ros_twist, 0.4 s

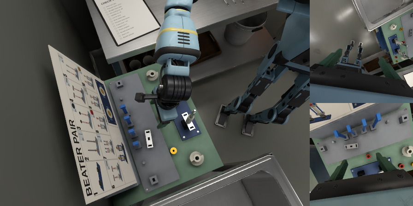R 434 -551 949, 14 -21 -97, -82 -57 0, 85. L 360 -62 1255, 0 0 -100, 0 -100 0, 110. Base. Camera 623 -480 1629, -31 -13 -94, -34 94 -1

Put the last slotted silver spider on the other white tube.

right_twist: {linear: {x: 0.126, y: -0.019, z: -0.198}, angular: {x: 0.00, y: 0.00, z: -0.18}}
right_gripper: {position: 0.085}
left_twist: {linear: {x: 0.000, y: 0.000, z: 0.000}, angular: {x: 0.00, y: 0.00, z: 0.00}}
left_gripper: {position: 0.110}
cmd_vel: {linear: {x: 0.000, y: 0.000}, angular: {z: 0.000}}
